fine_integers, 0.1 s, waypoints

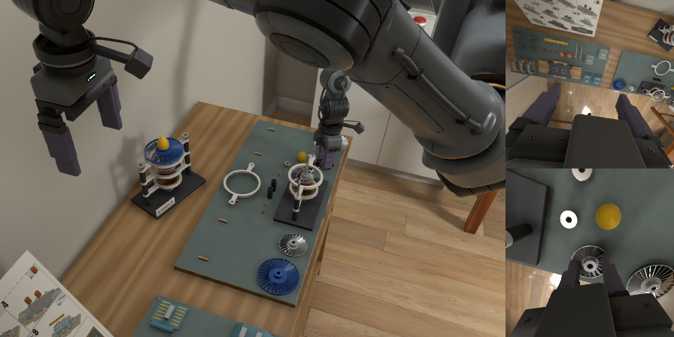R 300 -377 40, 0 0 -100, 50 -87 0, 38. L 541 374 625, 0 0 -100, 0 -100 0, 94. Base. Camera 180 779 1042, 22 -70 -68, -95 -32 3
29965,-37669,3991,-30320,-8121,-22,3781,54060,37386,62481,-31415,-2,-19,9400,0,0,0

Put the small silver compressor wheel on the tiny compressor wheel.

29899,-37665,3866,-30319,-8117,-29,3781,54049,37393,62527,-31419,-2,-20,9400,37,-2,-1
